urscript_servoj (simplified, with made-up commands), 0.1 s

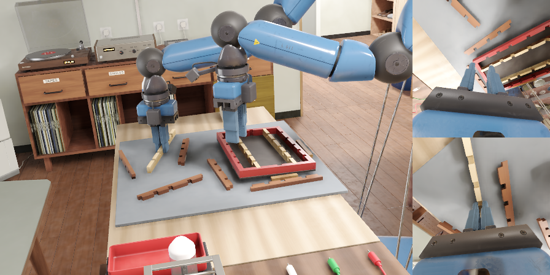R joints 8 36 50 0 -86 -68, 635 -290 23, 0 0 -100, -87 50 0, 8. L joints -31 28 81 0 -109 162, 521 -48 118, 0 0 -100, -75 -66 0, 29. Torso joints 608. Base. Camera 884 856 499, -29 -88 -37, -94 34 -8
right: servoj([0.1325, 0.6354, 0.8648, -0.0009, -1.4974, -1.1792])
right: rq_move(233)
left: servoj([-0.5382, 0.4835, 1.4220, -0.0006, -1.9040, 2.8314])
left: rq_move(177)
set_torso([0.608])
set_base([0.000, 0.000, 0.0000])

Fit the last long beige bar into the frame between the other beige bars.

right: servoj([0.1307, 0.6153, 0.9220, -0.0011, -1.5344, -1.1426])
right: rq_move(255)
left: servoj([-0.5384, 0.4828, 1.4237, -0.0006, -1.9047, 2.8315])
set_base([0.000, 0.000, 0.0002])
